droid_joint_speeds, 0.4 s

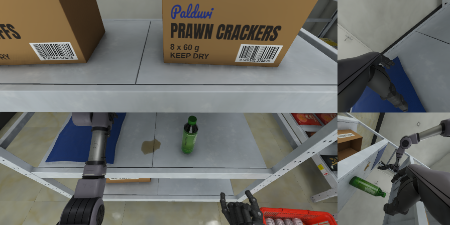R joints -42 40 136 -50 14 -5, 358 -204 186, 99 8 -7, -7 99 9, 41, tips 15 8 124, 24 85 126, 5 43 74, -11 40 66, -27 38 59. L joints 46 3 66 3 -74 -2, 709 293 75, 0 0 -100, -100 1 0, 96, tips 15 12 123, 26 -106 124, 5 -106 125, -16 -106 122, -40 -102 103. Torso joints 383. Base. Head 0 48. Camera 239 0 695, 67 0 -74, 0 -100 0

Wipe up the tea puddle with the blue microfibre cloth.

[0.00, 0.00, 0.00, 0.01, 0.00, -0.01, 0.57, 0.000, 0.000, 0.000, 0.000, 0.000, 0.000, 0.000, 0.000, 0.000, 0.000, 0.000, 0.000, 0.000, 0.000, 0.000, -0.04, 0.00, -0.07, 0.00, 0.11, 0.00, 0.01, 0.000, -0.010, 0.002, 0.000, 0.012, 0.003, 0.000, 0.013, 0.000, 0.000, 0.012, 0.000, 0.003, 0.015, 0.006, 0.000, 0.000, 0.000, 0.000, 0.00, 0.00]
